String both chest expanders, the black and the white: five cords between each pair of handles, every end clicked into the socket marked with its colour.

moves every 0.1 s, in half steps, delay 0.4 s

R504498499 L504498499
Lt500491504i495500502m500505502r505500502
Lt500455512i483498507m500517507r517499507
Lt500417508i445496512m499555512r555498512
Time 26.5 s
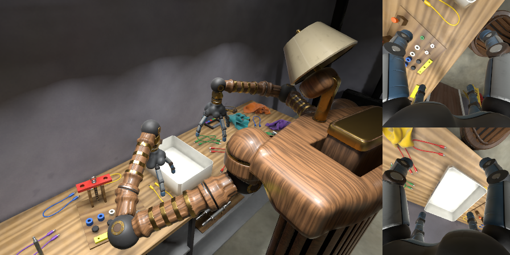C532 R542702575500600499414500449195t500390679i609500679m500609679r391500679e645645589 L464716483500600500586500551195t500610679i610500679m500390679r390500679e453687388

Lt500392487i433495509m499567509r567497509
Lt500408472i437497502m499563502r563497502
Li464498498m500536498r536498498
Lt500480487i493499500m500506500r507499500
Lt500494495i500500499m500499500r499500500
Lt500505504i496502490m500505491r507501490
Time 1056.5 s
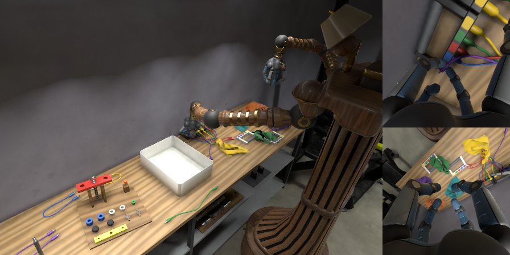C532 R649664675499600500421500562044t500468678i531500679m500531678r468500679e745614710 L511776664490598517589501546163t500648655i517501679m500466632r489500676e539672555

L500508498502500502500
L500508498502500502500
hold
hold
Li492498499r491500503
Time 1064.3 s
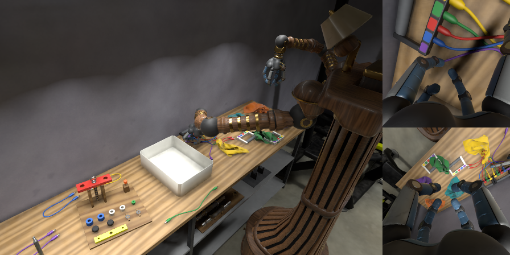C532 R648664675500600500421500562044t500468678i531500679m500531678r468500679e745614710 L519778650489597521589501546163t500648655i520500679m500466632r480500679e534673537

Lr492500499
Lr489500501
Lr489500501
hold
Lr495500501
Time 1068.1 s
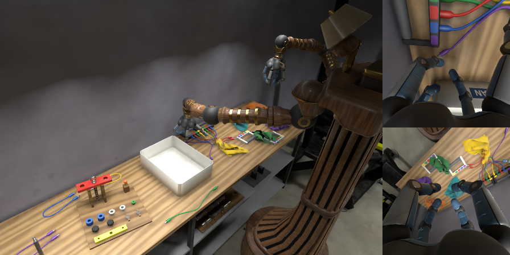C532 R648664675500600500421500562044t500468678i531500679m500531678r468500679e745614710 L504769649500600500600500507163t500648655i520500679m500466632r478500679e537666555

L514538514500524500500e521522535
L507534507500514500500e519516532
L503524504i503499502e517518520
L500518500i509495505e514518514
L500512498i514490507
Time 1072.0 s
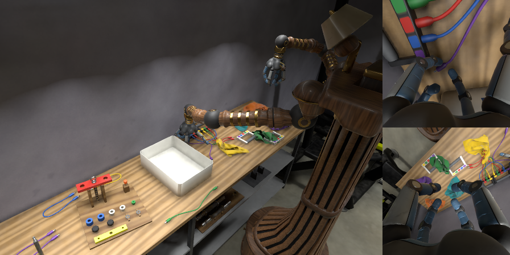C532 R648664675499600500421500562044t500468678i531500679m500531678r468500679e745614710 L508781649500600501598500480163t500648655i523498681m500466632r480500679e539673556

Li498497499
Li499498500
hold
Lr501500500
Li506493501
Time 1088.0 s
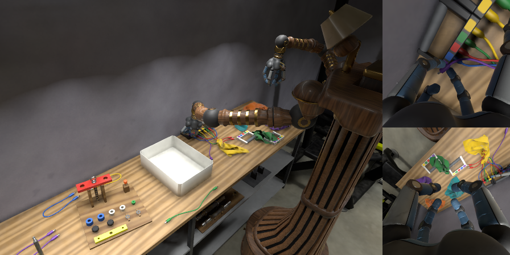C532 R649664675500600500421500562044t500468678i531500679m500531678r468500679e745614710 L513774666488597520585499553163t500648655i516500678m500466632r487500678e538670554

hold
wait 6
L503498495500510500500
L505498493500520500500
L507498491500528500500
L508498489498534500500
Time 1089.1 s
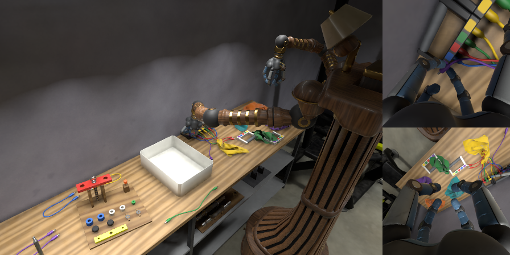C532 R649664675499600500421500562044t500468678i531500679m500531678r468500679e745614710 L513774666488597520585499553163t500648655i515500677m500466632r487500677e538670554

L508498487496536501500e500496502
L508498487498536500500
L508498489498536500500
L510500486496536501500
L508498489498538500500
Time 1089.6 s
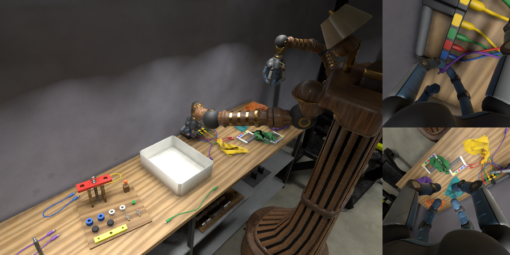C532 R649664675499600500421500562044t500468678i531500679m500531678r468500679e745614710 L515774664493598521595500531163t500648655i515500677m500466632r487500677e537671552

L508498489498538498500
L508498487496536499500e503500510
L510498488496536501500e504496512
L509498491498536500500e504498512
L510498488498536500500e503504510
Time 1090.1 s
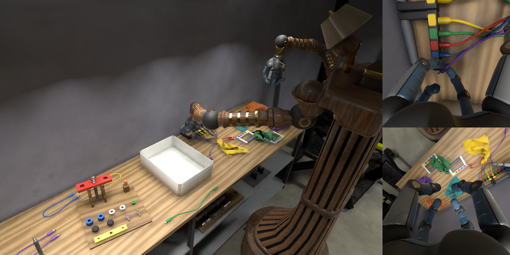C532 R649664675499600500421500562044t500468678i531500679m500531678r468500679e745614710 L517774661500598520600501494163t500648655i515500677m500466632r487500677e537670550

L508498489496536501500
L508498489496536501500
L508498489498536500500
L510500488498534500500
L509512491498526500500
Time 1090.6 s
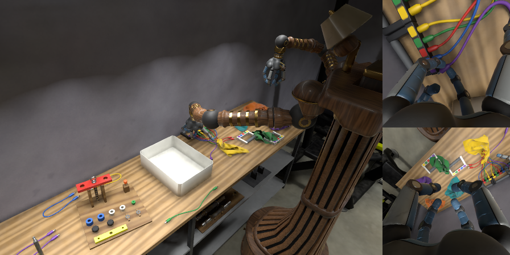C532 R649664675500600500421500562044t500468678i531500679m500531678r468500679e745614710 L520774659506598516592501460163t500648655i515500677m500466632r487500677e536670550

L505524493498518500500e510512525
L503528495
L502522498500502500500
L502512498
hold
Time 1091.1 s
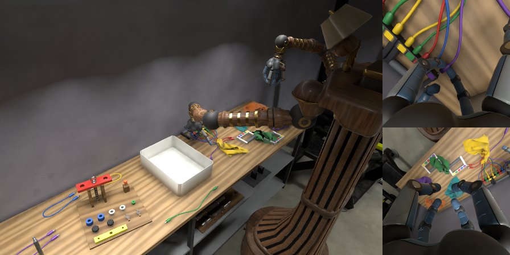C532 R649664675499600500421500562044t500468678i531500679m500531678r468500679e745614710 L522776656510599512575500434163t500648655i515500677m500466632r487500677e537671551

L500498498
hold
hold
hold
hold
L495498505500506502500
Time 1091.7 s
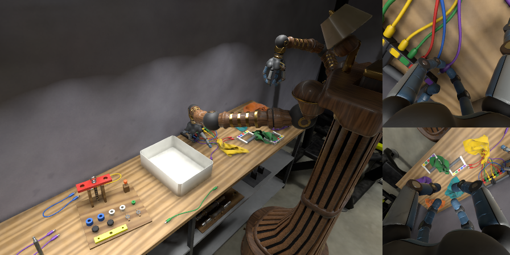C532 R649664675499600500421500562044t500468678i531500679m500531678r468500679e745614710 L522781656511599511574500432163t500648655i515500677m500466632r487500677e538673553

L487500510498512502500
L488502512
L489502510500502500500
hold
hold
hold
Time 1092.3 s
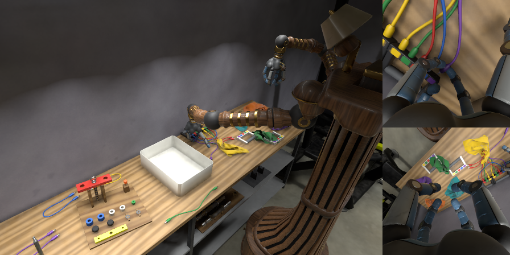C532 R649664675500600500421500562044t500468678i531500679m500531678r468500679e745614710 L520781658511599510570500428163t500648655i515500677m500466632r487500677e540674557

hold
hold
hold
hold
L498496500500502500500
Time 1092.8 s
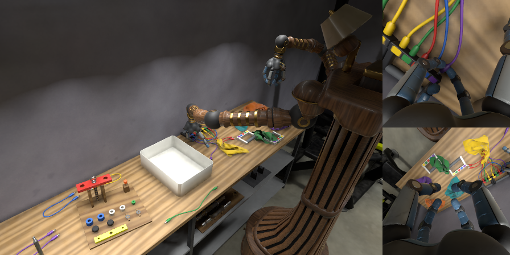C532 R649664675499600500421500562044t500468678i531500679m500531678r468500679e745614710 L519781659511599510570500428163t500648655i515500677m500466632r487500677e540674557

L496496503500504500500
L498498502
L498498502
L496498501
L498498500
L500498500
L500498500
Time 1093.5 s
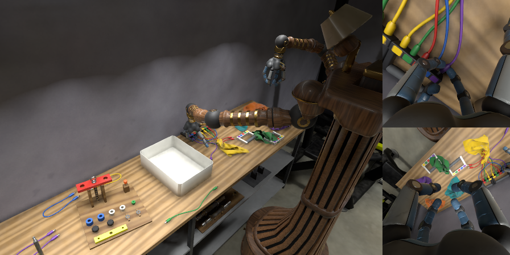C532 R649664675500600500421500562044t500468678i531500679m500531678r468500679e745614710 L518781659511599510568500427163t500648655i515500677m500466632r487500677e541674559

L500498500
hold
hold
hold
hold
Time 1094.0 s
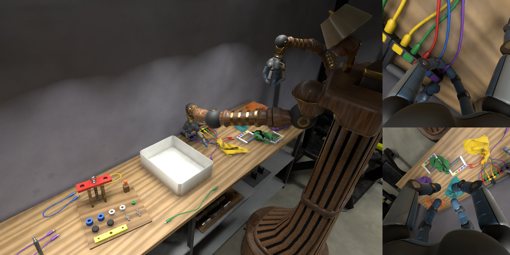C532 R649664675500600500421500562044t500468678i531500679m500531678r468500679e745614710 L517781660511599510569500427163t500648655i515500677m500466632r487500677e541675560

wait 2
L496498501500504500500
L492498501500506500500
L492498503
hold
L498498500
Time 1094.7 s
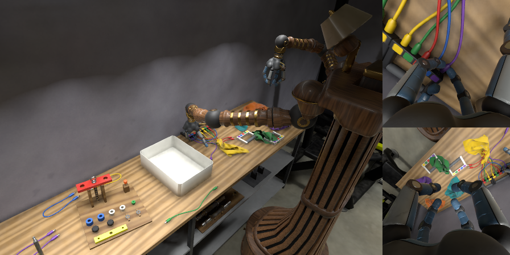C532 R649664675499600500421500562044t500468678i531500679m500531678r468500679e745614710 L517781660511599510568500427163t500648655i515500677m500466632r487501677e541675560

hold
hold
hold
hold
hold
hold
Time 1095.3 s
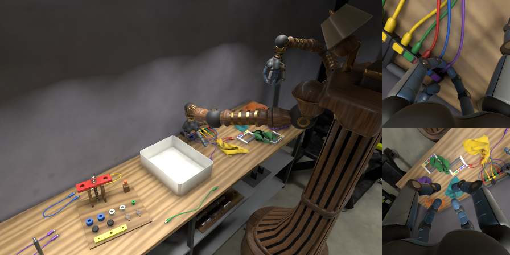C532 R649664675499600500421500562044t500468678i531500679m500531678r468500679e745614710 L516781661511599509567499425163t500648655i515503677m500466632r487503677e542675562

L498498500
L496498501500498502500
L496498503
L496496503
L496496503
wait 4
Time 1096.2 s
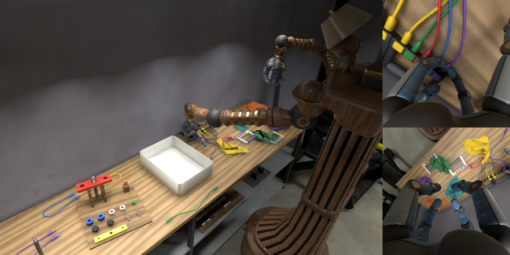C532 R649664675499600500421500562044t500468678i531500679m500531678r468500679e745614710 L515781661511599509567499426163t500648655i515505677m500466632r487504677e543675563

hold
hold
L496498503502498500500
L495498505
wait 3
L498498502500498502500
hold
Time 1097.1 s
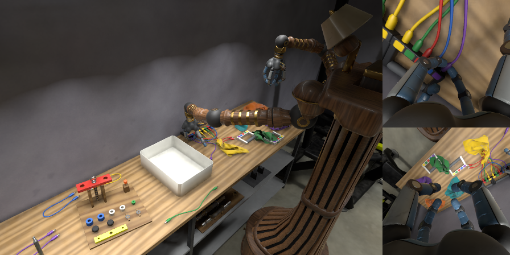C532 R649664675499600500421500562044t500468678i531500679m500531678r468500679e745614710 L515781662511599509567499426163t500648655i515506677m500466632r487505677e543675563

hold
hold
L501496496
L505496493
hold
hold
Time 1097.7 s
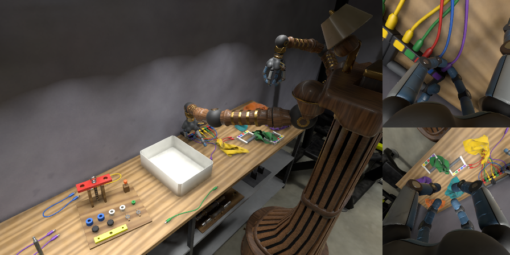C532 R649664675499600500421500562044t500468678i531500679m500531678r468500679e745614710 L515781662511599509568500427163t500648655i515506677m500466632r487505677e543675564

hold
Li505500500r492500501
Li508500500
Lr492500500
Li508500501
Li506499503r500500499
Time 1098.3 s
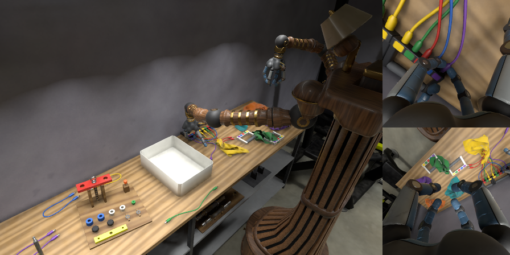C532 R649664675499600500421500562044t500468678i531500679m500531678r468500679e745614710 L516781661510599509568500427163t500648655i515503677m500466632r487502677e542675562

Li503499503r502500500
Li495499501r503500500
Li492498500
Li492498499
Li493499499
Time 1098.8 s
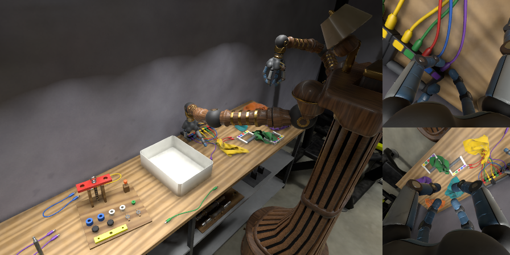C532 R648664675500600500421500562044t500468678i531500679m500531678r468500679e745614710 L515781661510599510568500427163t500648655i521503676m500466632r479502677e542675562

Li496500499
Li500500499
Li506500500
L501498496i508500500
L507498491i508501500
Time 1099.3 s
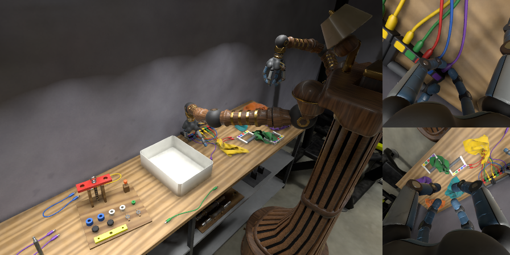C532 R649664675499600500421500562044t500468678i531500679m500531678r468500679e745614710 L516781662510599510568500427163t500648655i513502677m500466632r482502677e542675562

L512498488i509501501e497496496
L516498485498498502500i507501502
L518498485495498505500i503500503
L517500489493496507500i493499500
L511500494491496509500i492498500r501499501
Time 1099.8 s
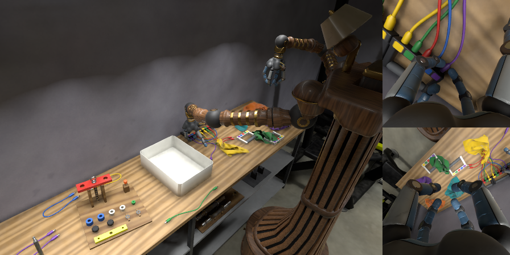C532 R648664675500600500421500562044t500468678i531500679m500531678r468500679e745614710 L516781660510599510568500427163t500648655i519503676m500466632r482502677e542675561

Li495498501
Li499498501
Lr501499501
hold
hold
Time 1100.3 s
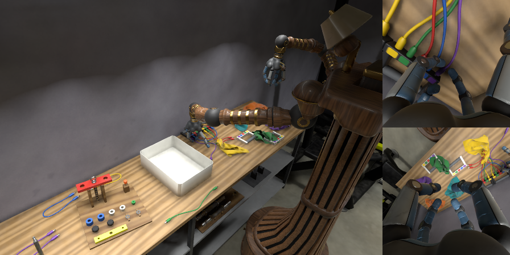C532 R649664675500600500421500562044t500468678i531500679m500531678r468500679e745614710 L520781658504600504570500429163t500648655i517502678m500466632r482501678e541672560

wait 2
L501500496500498500500
L503500495
L503498495500498500500
hold
L500498498
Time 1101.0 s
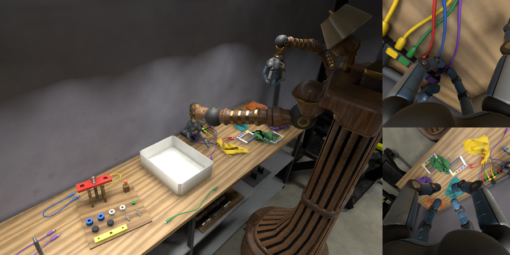C532 R649664675499600500421500562044t500468678i531500679m500531678r468500679e745614710 L519781658504600504570500429163t500648655i518501678m500466632r483500679e541672560

hold
Li492499499r509500498
hold
Li492500499r510500497
Li490500497r507500497
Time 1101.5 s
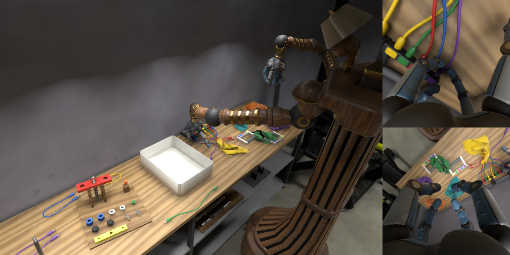C532 R649664675499600500421500562044t500468678i531500679m500531678r468500679e745614710 L520781658504600504571500430163t500648655i518501678m500466632r483500679e541672560

Li489500495
Li487500494
Li485500491
Li483500490r509500496
Lr515499492
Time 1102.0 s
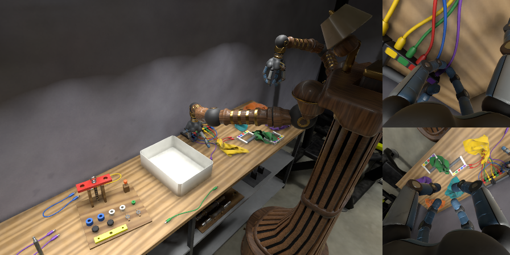C532 R649664675499600500421500562044t500468678i531500679m500531678r468500679e745614710 L520781658504600504571500430163t500648655i512500679m500466632r489500679e541672560

Lr516499491
Li483501490r517499490
hold
hold
hold
L498498502
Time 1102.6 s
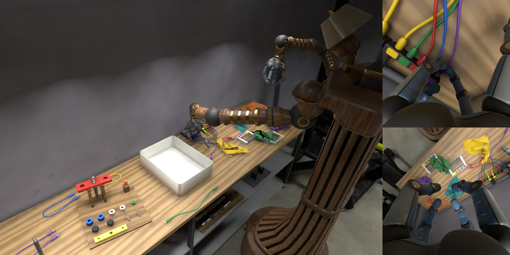C532 R649664675499600500421500562044t500468678i531500679m500531678r468500679e745614710 L520781658504600504571500430163t500648655i510500679m500466632r488500679e541672560

L497500505
L495500505500502500500
L493498505502502500500i494498496r509498495
L492500503i492496495r514496491
Li491492494r517492490
Li487489492r517488490
Li484488490r517488489
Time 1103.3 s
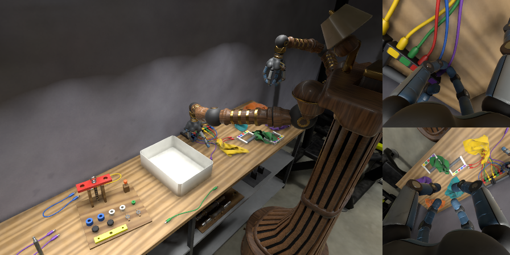C532 R649664675499600500421500562044t500468678i531500679m500531678r468500679e745614710 L519782659504600504571500429163t500648655i510502679m500466632r488502679e541672562

L496498503i484491490r517491490
Li483496490r517495490
hold
hold
hold
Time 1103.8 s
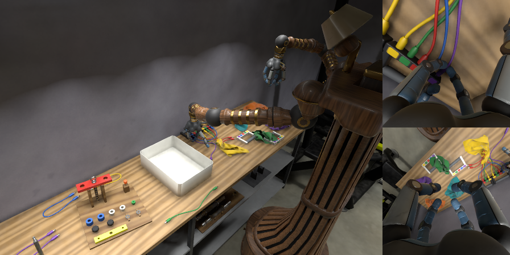C532 R649664675499600500421500562044t500468678i531500679m500531678r468500679e745614710 L519782659505600504570499429163t500648655i511501679m500466632r489501679e542673562

Li484494490
hold
hold
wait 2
L491498505
L487498508
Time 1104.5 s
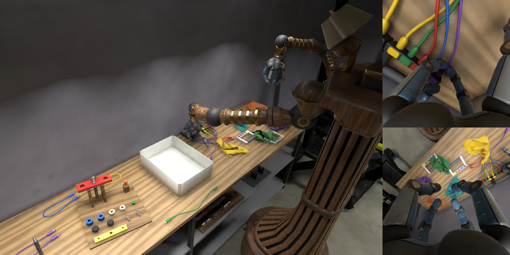C532 R649664675499600500421500562044t500468678i531500679m500531678r468500679e745614710 L519782659505600504570500429163t500648655i511502679m500466632r489503679e542673562

L487498510
L488498514
L486498512
L483500511502500502500
hold
L489498508
L489498508
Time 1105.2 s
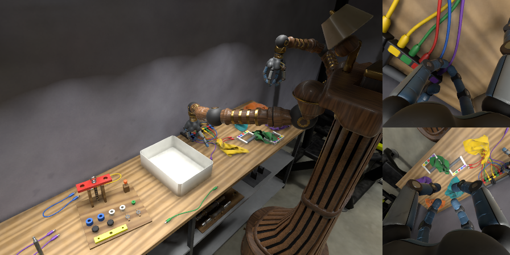C532 R649664675499600500421500562044t500468678i531500679m500531678r468500679e745614710 L518782660505600504570499429163t500648655i511506678m500466632r489507679e543673564

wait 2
L487498508
L483498509
L483498511
L486498514
L484498513
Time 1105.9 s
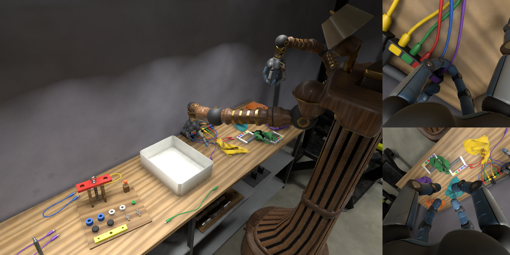C532 R649664675499600500421500562044t500468678i531500679m500531678r468500679e744614710 L517782661505600503570499429163t500648655i511509678m500466632r489509678e544674566

L481500511
hold
L487498510
hold
hold
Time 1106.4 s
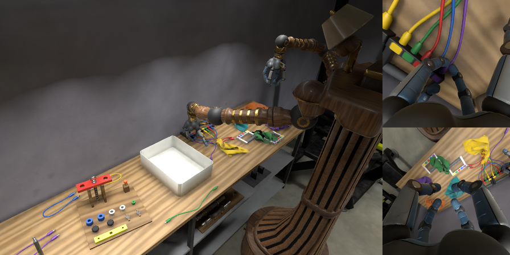C532 R649664675499600500421499562044t500468678i531500679m500531678r468500679e744614710 L516782662506600503570498429163t500648655i512511678m500466632r489511678e545674567

hold
L483498509
L481498509
L483498511
L486498512
L484500513
L481500511e509496519
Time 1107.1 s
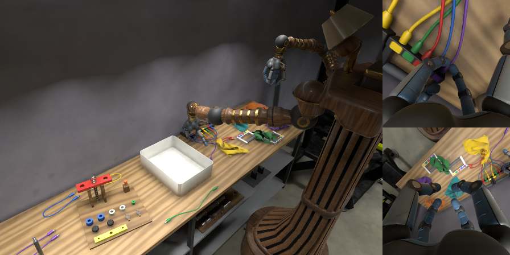C532 R649664675499600500421500562044t500468678i531500679m500531678r468500679e744614710 L516782662506600503570498429163t500648655i512513678m500466632r489512678e545674568

hold
L485500510
hold
hold
L496498503
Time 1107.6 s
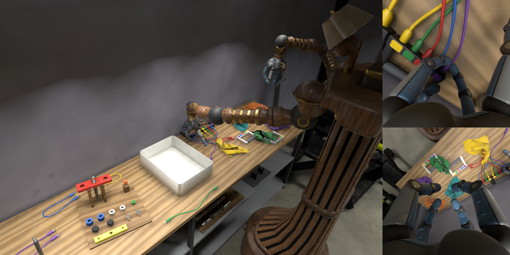C532 R649664675499600500421499562044t500468678i531500679m500531678r468500679e744614710 L515782662506600503570498429163t500648655i513515679m500466632r489513678e546674569

L505498495
L510498488
L512498486
L509498493
L504498497
